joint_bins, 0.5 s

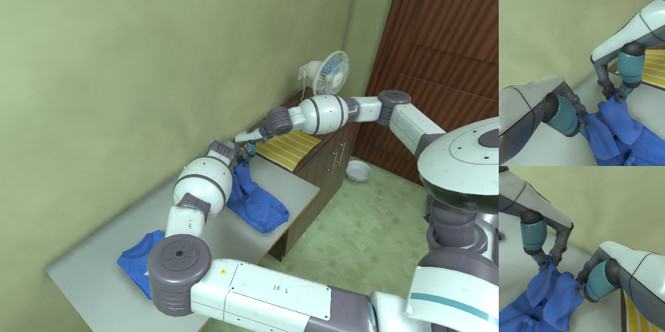R joints 104 58 -80 108 -123 58 -120, 790 -227 139, 4 20 -98, 100 0 4, 1, tips 21 43 154, 30 64 155, 6 65 155. L joints 121 23 -103 90 69 -45 55, 815 -130 139, -5 -17 -98, -89 45 -4, 0, tips 21 -43 154, 30 -63 155, 6 -62 155. Torso joints 437. Camera 267 518 970, 40 -61 -69, -84 -54 0

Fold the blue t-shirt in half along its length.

127 134 129 143 120 132 138 0 128 128 128 128 128 128 128 128 128 132 135 126 146 114 126 144 0 128 128 128 128 128 128 128 128 128 128
